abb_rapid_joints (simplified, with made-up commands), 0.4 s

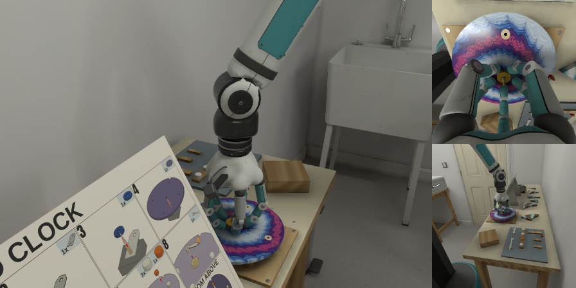R joints -38 51 99 0 30 87, 485 331 53, 0 0 -100, 65 -76 0, 34, tips 0 -25 146, 23 -7 147, 14 20 146, -15 20 147, -24 -8 147. Torso joints 835. Base. Camera 193 906 524, 45 -78 -43, -86 -50 1
MoveAbsJ [-37.8,50.7,98.8,0.0,30.4,87.1], v10, fine, tool0;
g_MoveTo 33.6;
Set_thumb [0.0,-25.2,146.4];
Set_index [23.2,-7.3,146.9];
Set_middle [14.4,19.6,146.4];
Set_ring [-14.9,19.9,146.9];
Set_little [-24.1,-7.9,146.6];
Set_torso [834.7];
Set_base [0.0,0.0,0.0];

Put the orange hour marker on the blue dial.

MoveAbsJ [-37.8,48.8,99.5,0.0,31.6,87.0], v40, fine, tool0;
g_MoveTo 33.3;
Set_thumb [0.0,-24.5,146.5];
Set_index [23.1,-7.3,146.9];
Set_middle [13.9,20.2,146.6];
Set_ring [-15.1,19.8,147.0];
Set_little [-24.4,-8.3,146.5];
